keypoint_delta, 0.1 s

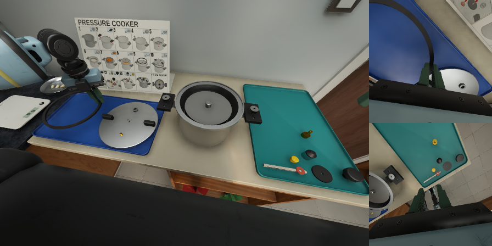R 351 153 159, 1 100 1, 86 0 -51, 32. L -359 359 390, 0 100 0, 95 0 33, 8. Base. Camera 422, 0 80 60, 100 0 0

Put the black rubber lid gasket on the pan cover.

R500500500 L526469488491500494505500506 B500500500
